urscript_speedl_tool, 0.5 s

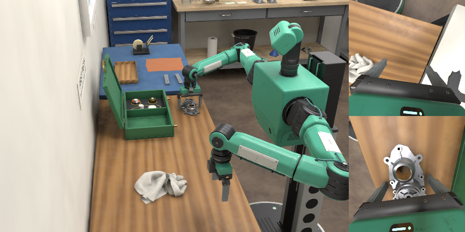R 80 1050 2039, 0 100 0, -98 0 -20, 110. L 152 897 1118, 0 100 0, 19 0 -98, 110. Base. Camera 1064, 0 48 88, 100 1 0

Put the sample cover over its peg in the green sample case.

speedl(in_tool([0.000, 0.000, 0.001, 0.00, 0.00, 0.00]), a=5) # right
rq_move(65) # right
speedl(in_tool([0.000, 0.000, 0.000, 0.00, 0.00, 0.00]), a=5) # left
rq_move(0) # left
set_base([0.000, 0.000, 0.000])
